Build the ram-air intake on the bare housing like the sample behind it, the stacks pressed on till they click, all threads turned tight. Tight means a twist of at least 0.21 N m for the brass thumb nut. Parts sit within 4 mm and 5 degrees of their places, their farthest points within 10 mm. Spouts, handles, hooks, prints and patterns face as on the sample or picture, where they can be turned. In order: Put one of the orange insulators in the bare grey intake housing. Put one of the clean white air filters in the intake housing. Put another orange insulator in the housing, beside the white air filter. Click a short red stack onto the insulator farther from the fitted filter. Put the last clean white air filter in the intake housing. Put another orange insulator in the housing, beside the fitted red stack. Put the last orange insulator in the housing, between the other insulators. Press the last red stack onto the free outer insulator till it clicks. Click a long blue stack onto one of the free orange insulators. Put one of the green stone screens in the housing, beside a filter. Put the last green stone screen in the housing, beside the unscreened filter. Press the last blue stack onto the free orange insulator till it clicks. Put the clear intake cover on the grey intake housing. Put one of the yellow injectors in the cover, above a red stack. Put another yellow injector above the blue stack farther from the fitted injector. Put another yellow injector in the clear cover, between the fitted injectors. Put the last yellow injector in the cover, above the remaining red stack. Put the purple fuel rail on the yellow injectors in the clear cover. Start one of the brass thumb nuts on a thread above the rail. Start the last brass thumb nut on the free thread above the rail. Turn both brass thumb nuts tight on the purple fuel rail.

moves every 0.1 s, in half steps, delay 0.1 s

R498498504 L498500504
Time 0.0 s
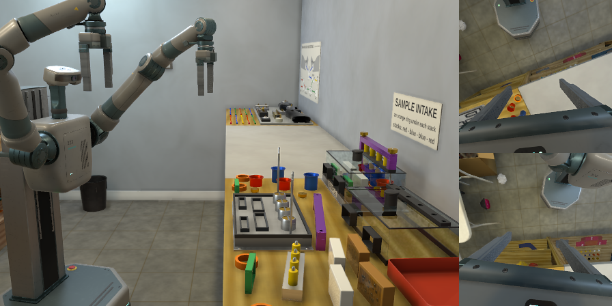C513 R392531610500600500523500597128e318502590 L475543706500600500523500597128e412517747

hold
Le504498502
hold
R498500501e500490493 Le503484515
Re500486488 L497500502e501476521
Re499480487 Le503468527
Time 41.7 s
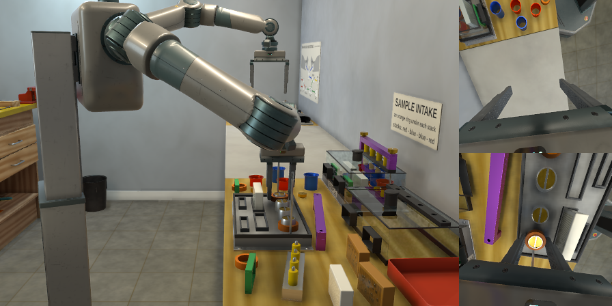C513 R538612571500599514400500500052e518538479 L542543717500600500400500507128e457461719

hold
hold
R497500499500500500512
hold
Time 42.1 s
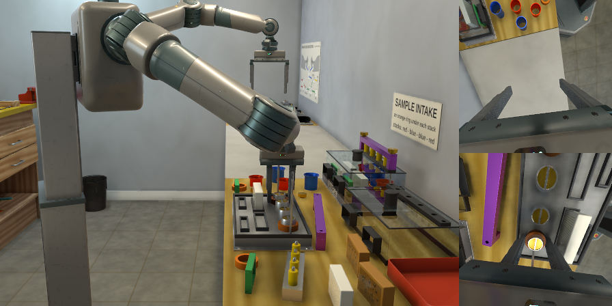C513 R538614571500599513400500500052e518538479 L542543717500600500400500507128e457461719

hold
hold
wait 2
R498478501
R498456501
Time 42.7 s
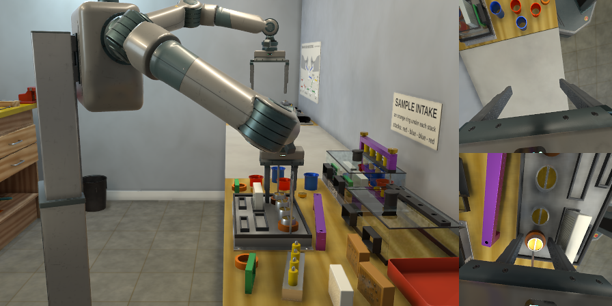C513 R538614571500599513400500500064e518538479 L542543717500600500400500507128e457461719

R498412501
R495384508
R488388548497500499500
R478418595496500500500
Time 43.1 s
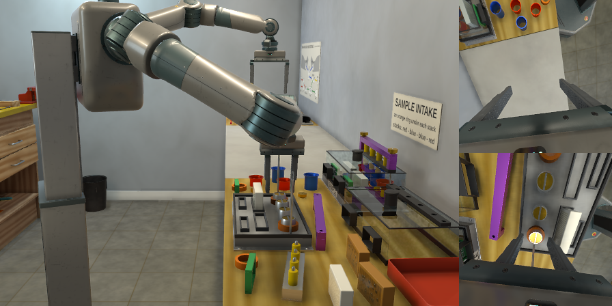C513 R538603571500599513400500500064e520534479 L542543717500600500400500507128e457461719

R471464635491500501500
R467500656491500501500
R464522666490500499500
R462530667490500499500
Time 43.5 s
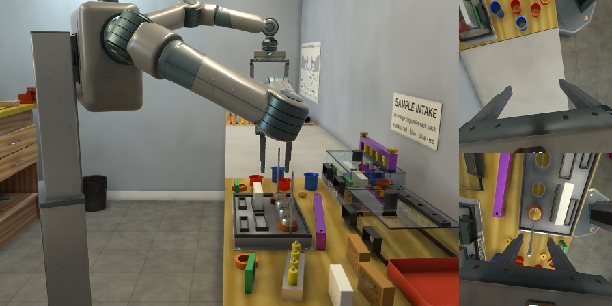C513 R534594588500599510400500500064e528536497 L542543717500600500400500507128e457461719

R461534668490500499500
R462536667492500498500
R463538661492500498500
R467540652493500500500
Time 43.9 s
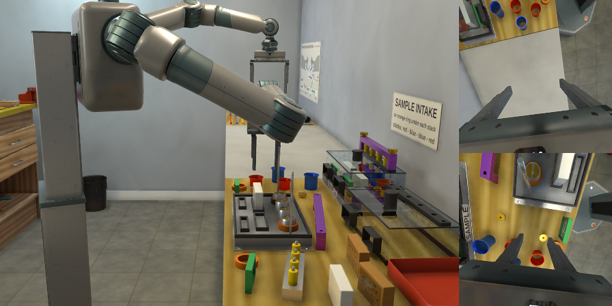C513 R529600615500600504400500500064e531543528 L542543717500600500400500507128e456461719

R474538622494500499500
R481534586
R489522545
hold
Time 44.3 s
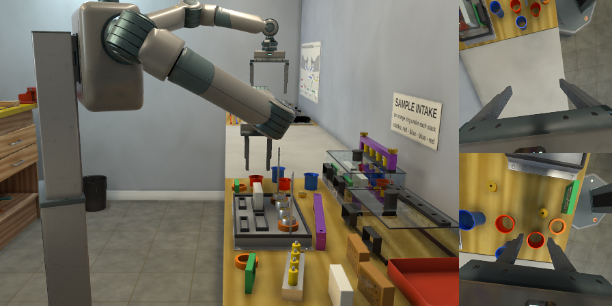C513 R525606637500600500400500500064e527545552 L542543718500600500400500507128e456461719

R496502505
hold
hold
R499500498
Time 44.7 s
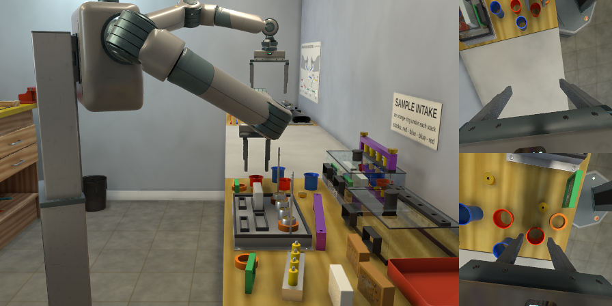C513 R524608639500600500400500500064e527546554 L542543717500600500400500507128e456461719

hold
hold
R500498496
R501500494
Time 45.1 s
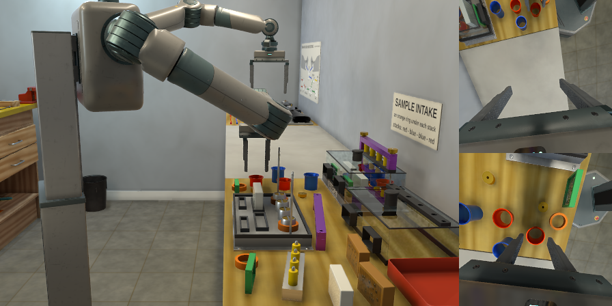C513 R524608640500600500400500500064e526546554 L541543718500600500400500507128e456461719

R501500494
hold
hold
hold
R498512497500500500514
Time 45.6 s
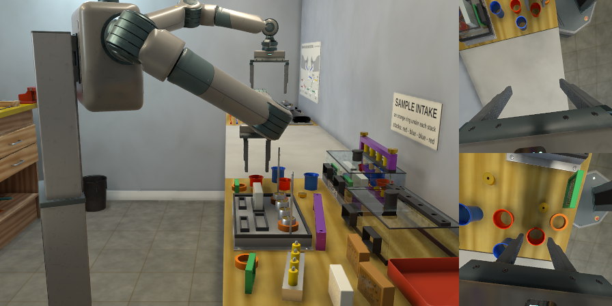C513 R525608639500600500400500500064e527546554 L542543718500600500400500507128e456461719

R495528496
R495540496
R496544498
R499532498
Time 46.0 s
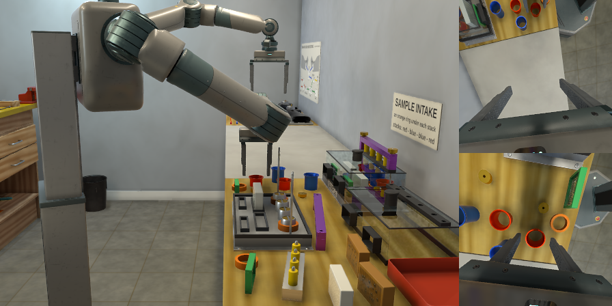C513 R524613639500600500400500500078e526548554 L541543718500600500400500507128e456461719

hold
hold
hold
hold
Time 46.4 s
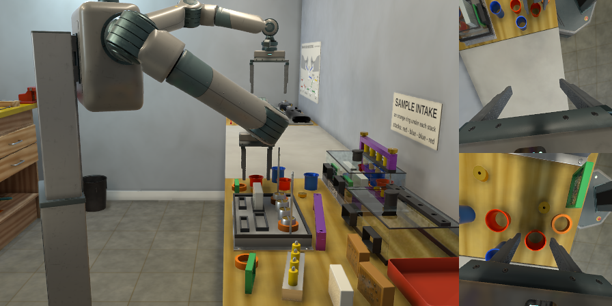C513 R524616639500600500400500500078e524549554 L542543718500600500400500507128e456461719

R498498497500500500460
R498498497500500500460
R499498498500500500460
R499498498500500500490
R499498498500500500490
R499498498500500500490
hold
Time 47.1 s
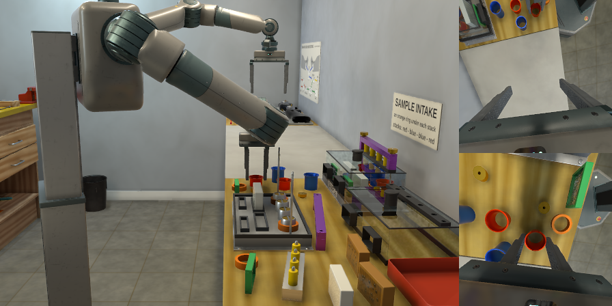C513 R524616639500600500400500500054e524549554 L541543718500600500400500507128e456461719

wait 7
R498478497
R496452491
R491416468
R485388436e535456451
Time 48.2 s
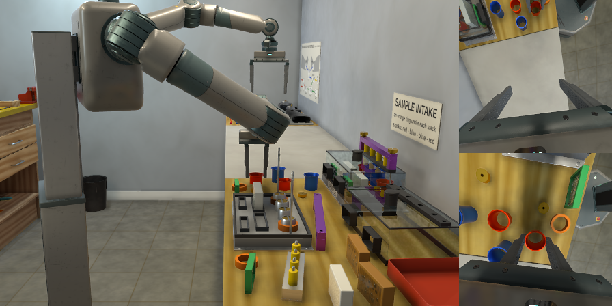C513 R524612639500600500400500500054e525549554 L542543718500600500400500507128e456461719

R480382399e549436416
R476392366e553424387
R477414341e552414362
R477436324e535426344
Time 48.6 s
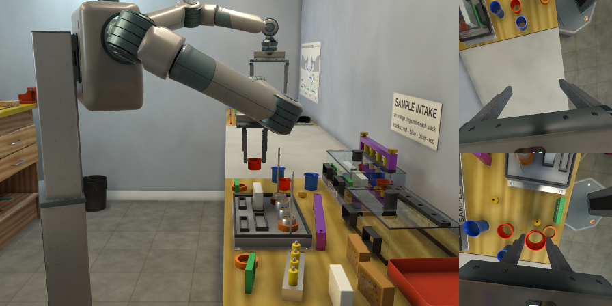C513 R521595623501600501400501500054e532540542 L541543718500600500400500507128e456461719

R484454316
R489466312
R498476311
R507484310
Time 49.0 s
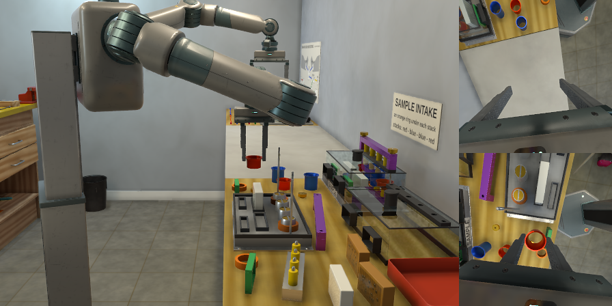C513 R519587595501600501400501500054e535530516 L542543717500600500400500507128e456461719

R516488311
R523490314
R531494316
R538498319
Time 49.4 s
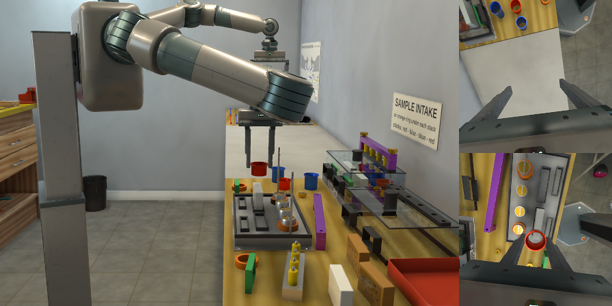C513 R522586566500600501400500500054e527524484 L542543717500600500400500507128e457461719

R547506322
R555516327
R560532335
R560548352
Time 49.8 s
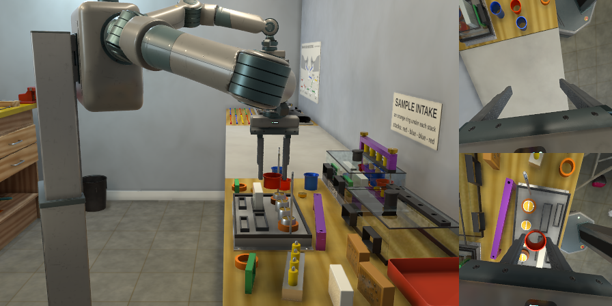C513 R530587537499600500400499500054e511513458 L542543717500600500400500507128e457461719

R546558390
R528556429
R513540465
hold
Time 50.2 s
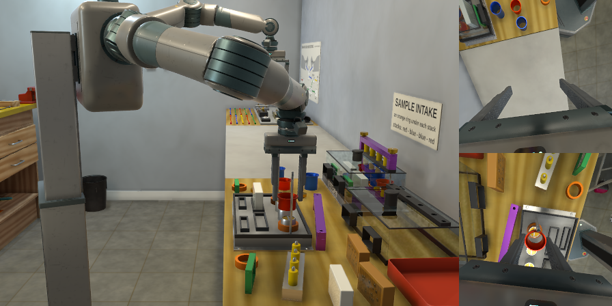C513 R537596520499600500400499500054e500507447 L542543717500600500400500507128e457461719

hold
R497500499499500498500
hold
hold
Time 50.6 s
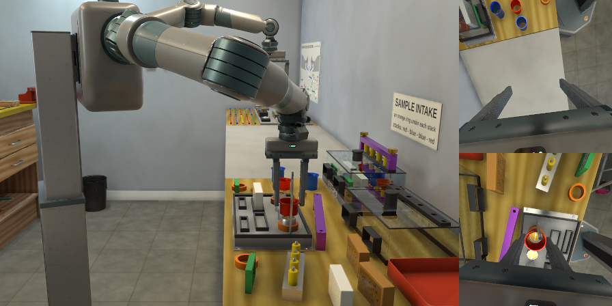C513 R538598519500600500400500500054e499508446 L542543717500600500400500507128e457461719

R498506504
R498516504
R498524504
R497526502
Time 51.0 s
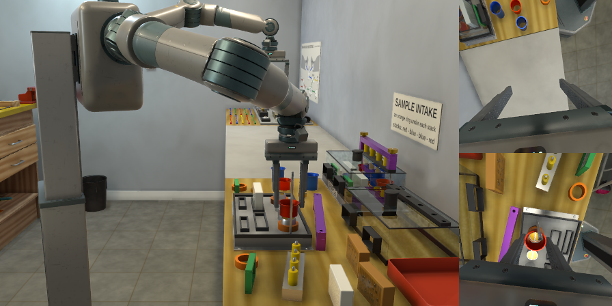C513 R538600519500600500400500500054e500508447 L542543717500600500400500507128e457461719

R498528501
R497530499
R498532501
R497530502
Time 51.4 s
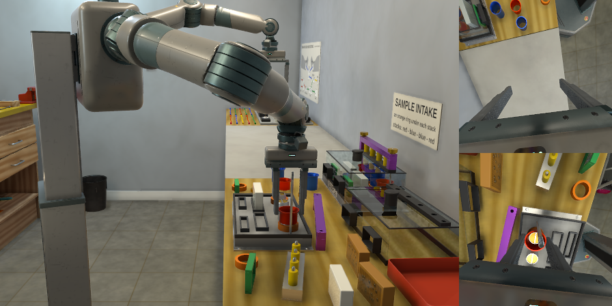C513 R538605519500600500400500500054e500510447 L542543717500600500400500507128e457461719

hold
hold
R496516500
R496508500
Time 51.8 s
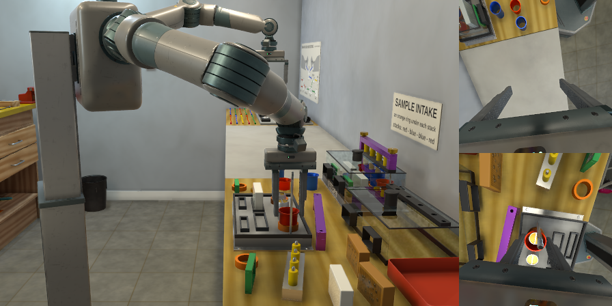C513 R538606519501600500400501501054e500511448 L541543717500600500400500507128e457461719

R496504500
hold
hold
hold
hold
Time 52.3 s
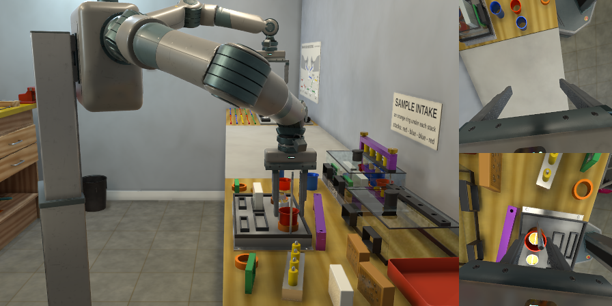C513 R538606519501600500400501500054e500511448 L542543717500600500400500507128e457461719

R498498501500500500500
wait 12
R498498501500500500512
hold
hold
